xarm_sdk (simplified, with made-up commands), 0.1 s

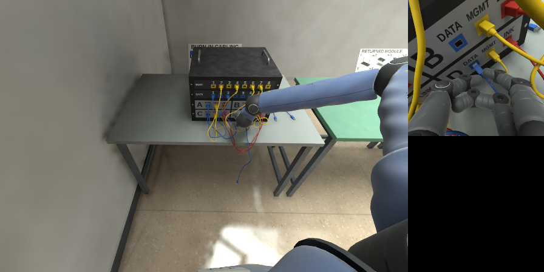R 877 -447 864, 70 -35 -63, -67 -62 -40, 0, tips 0 1 168, 15 23 176, -15 -24 119. Base. Head -14 46. Camera 134 -26 1572, 67 -16 -72, -24 -97 0
arm.set_servo_cartesian([876.8, -446.7, 863.7, -147.2, -41.8, -70.3])
arm.set_gripper_position(0)
arm.move_thumb(0.0, 1.3, 167.6)
arm.move_index(15.2, 22.8, 176.0)
arm.move_middle(-15.2, -24.1, 119.5)
base.move(0.0, 0.0, 0.0)
head.move(-13.7, 46.2)

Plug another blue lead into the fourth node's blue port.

arm.set_servo_cartesian([879.9, -447.6, 863.7, -147.0, -41.8, -70.4])
arm.move_thumb(0.0, 16.2, 156.9)
arm.move_index(15.2, 1.6, 168.4)
arm.move_middle(-15.2, -25.2, 118.7)
head.move(-13.6, 46.2)
